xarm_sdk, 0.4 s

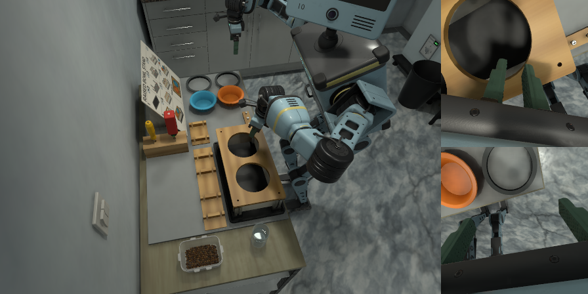R 415 -326 1054, 1 0 -100, 0 -100 0, 110. L 406 187 996, 21 -6 -98, -57 -82 -7, 22. Base. Camera 600 867 1858, -5 -59 -81, -99 11 -2
right.set_servo_cartesian([414.6, -326.0, 1053.9, -179.8, -0.4, 0.1])
right.set_gripper_position(850)
left.set_servo_cartesian([406.0, 186.8, 996.0, -176.0, -11.7, -35.4])
left.set_gripper_position(167)
base.move(0.0, 0.0, 0.0)

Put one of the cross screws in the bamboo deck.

right.set_servo_cartesian([414.7, -326.2, 1053.8, -179.8, -0.3, 0.1])
left.set_servo_cartesian([398.2, 143.5, 989.1, -176.2, -7.5, -52.6])
